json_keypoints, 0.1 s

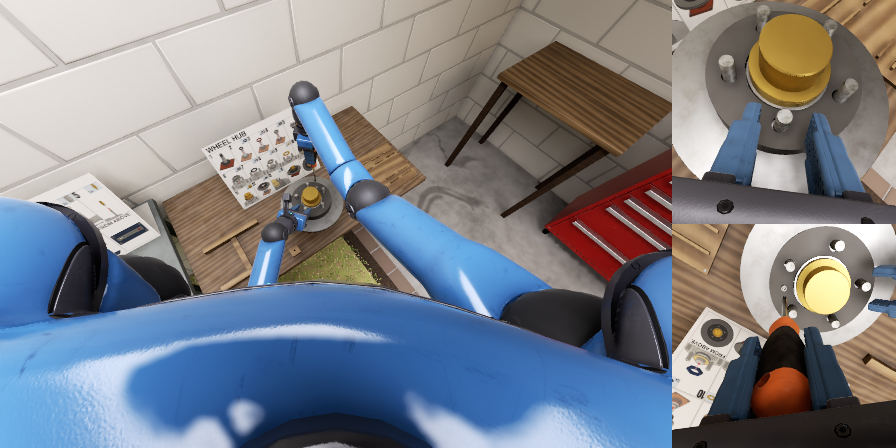R 605 129 300, 1 1 -100, -99 14 -1, 33. L 473 163 145, 72 -19 -67, -25 -97 0, 37. Base. Camera 90 5 917, 40 3 -92, 8 -100 0
{"right": {"points": [604.0, 128.2, 420.1, 631.3, 125.7, 300.3, 578.9, 132.9, 299.9]}, "left": {"points": [386.6, 185.5, 225.4, 466.1, 135.6, 145.4, 480.3, 191.0, 145.3]}, "base": [0.0, 0.0, 0.000]}

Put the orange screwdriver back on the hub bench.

{"right": {"points": [603.9, 127.8, 424.7, 613.8, 132.7, 304.8, 595.0, 125.8, 304.7]}, "left": {"points": [373.5, 190.6, 248.4, 456.9, 136.4, 174.7, 472.6, 195.5, 174.2]}, "base": [-0.1, 0.0, 0.000]}
